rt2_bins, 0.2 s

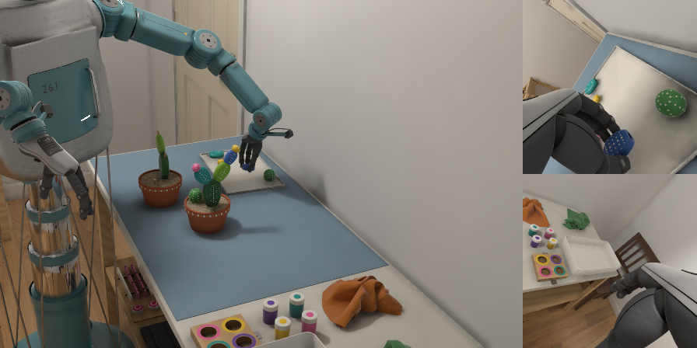R 464 -326 361, 0 0 -100, 100 0 0, 96, tips 15 -12 123, 21 106 124, 4 106 125. L 343 525 75, -6 -21 -98, 81 -58 8, 28, tips 15 -24 124, 24 -67 125, 6 -67 125. Base. Camera 1351 -1068 976, -46 77 -44, 85 53 3

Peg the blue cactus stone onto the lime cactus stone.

0 128 128 128 128 128 128 0 128 128 128 128 128 128 128 128 128 112 117 145 102 135 120 219 128 128 128 128 128 128 128 128 128 128 128 128
